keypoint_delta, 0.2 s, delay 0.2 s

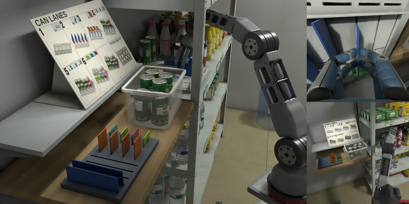R 127 524 1499, -36 92 -18, -31 -29 -91, 0, tips 18 -7 146, 18 7 146, -18 7 146, -18 -7 147. Base. Camera 600, 0 44 90, 100 1 0

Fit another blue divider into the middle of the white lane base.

R504507493502500504502501504t500516491i500479489m500477488r500523487 B500500500
